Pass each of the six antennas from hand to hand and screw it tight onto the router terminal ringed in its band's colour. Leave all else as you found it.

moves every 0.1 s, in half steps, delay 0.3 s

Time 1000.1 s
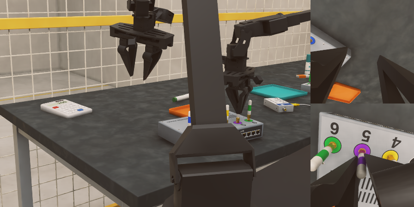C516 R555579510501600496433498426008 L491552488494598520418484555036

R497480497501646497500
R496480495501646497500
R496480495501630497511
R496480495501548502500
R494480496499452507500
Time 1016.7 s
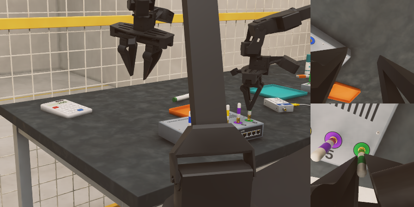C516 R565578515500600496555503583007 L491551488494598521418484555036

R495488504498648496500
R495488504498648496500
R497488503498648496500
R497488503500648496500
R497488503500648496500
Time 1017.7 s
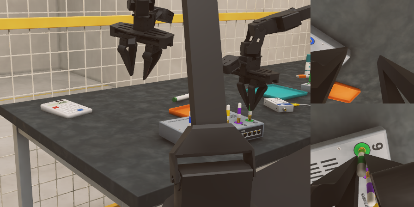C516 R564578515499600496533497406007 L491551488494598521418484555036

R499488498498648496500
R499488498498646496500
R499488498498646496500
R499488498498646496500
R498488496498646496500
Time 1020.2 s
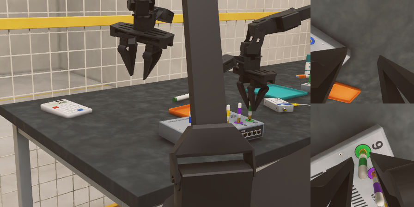C516 R565578515500600496555497417019 L491551488494598521418484555036

R493486499500352509500
R493486499500352509500
R493486499500354509500
R492486497500354509500
R492488497500354509500
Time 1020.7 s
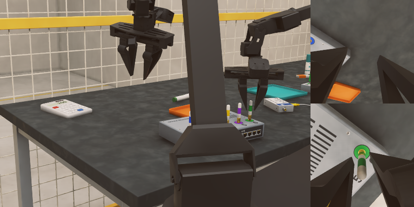C516 R565578515501600496597500523019 L491551488494598521418484555036

R490486498501352511500
R490486498501360511500
R490486498500402509500
R490486498501450506500
R492486497500484504500
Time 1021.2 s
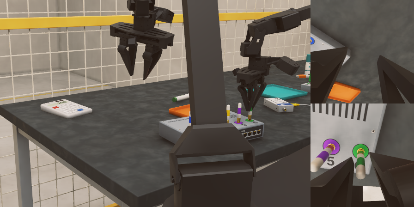C516 R565578515501600496526503597019 L491551488494598521418484555036

hold
R492486497500506504481
R494486496501548502500
R495486498502596499500
R496486500501632497500
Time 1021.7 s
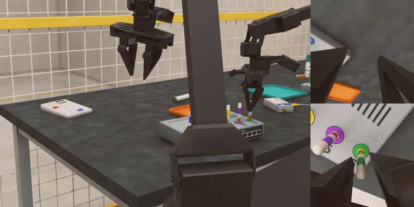C516 R565578515501600496516504599008 L491551488494598521418484555036

R496486500501644497500
R496486500501646497500
R496486500501646497500
R496486500501646497500
R497486499501648497500
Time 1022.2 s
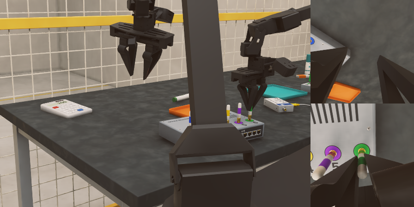C516 R565578515501600496591501542008 L491551488494598521418484555036

R498484501501648497500
R498484501501646497500
R498484501500646496500
R497484499500646496500
R497484499501648497500
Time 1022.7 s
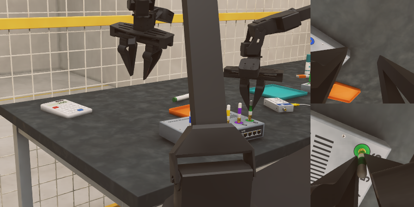C516 R565578515501600497584498446008 L491551488494598521418484555036

R496486500501648497500
R496486500501646497500
R496486500499646498500
R496486500499646498500
R495486498501648497500
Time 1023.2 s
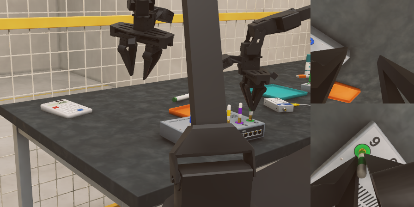C516 R565578515501600497479497402008 L491551488494598521418484555036

R497486497501648497500
R497486497501646497500
R497486497501646497500
R497486497501646497500
R495486498501646497500
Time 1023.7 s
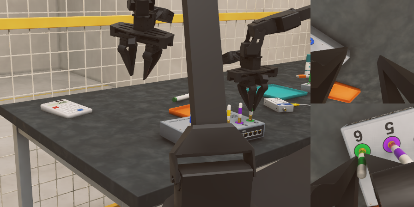C516 R565578515501600496403501476008 L491551488494598521418484555036

R495486498502630499511
R495486498501548502500
R495486498501454506500
R495486498500382509500
R495486498498356510500
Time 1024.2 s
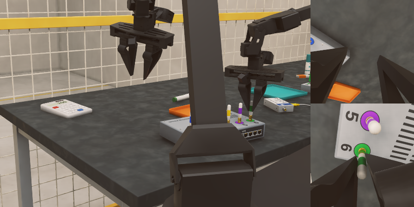C516 R565578515502600496415503553019 L491551488494598521418484555036

R495486498498352510500
R497486497498354510500
R495486498500354509500
R496486500500354509500
R496486500500352509500
